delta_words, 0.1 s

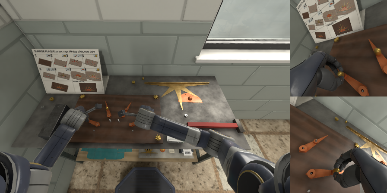R -18 626 312, -9 99 -5, 14 6 99, 7, tips 15 37 123, 24 60 125, 6 58 124, -10 43 56, -22 42 51. L -336 625 313, -2 100 3, 60 4 -80, 8, tips 15 -36 123, 23 -61 125, 6 -59 124, -10 -43 56, -22 -41 51. Base. Head 0 53. Camera 680, 0 80 60, 100 0 0

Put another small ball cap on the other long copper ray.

R down 2 close 7t501514495i499492497m500494497r500500500l501499501 L left 1 down 3 close 8t501490496i499506498m500505498r500500500l501500500 B500500500
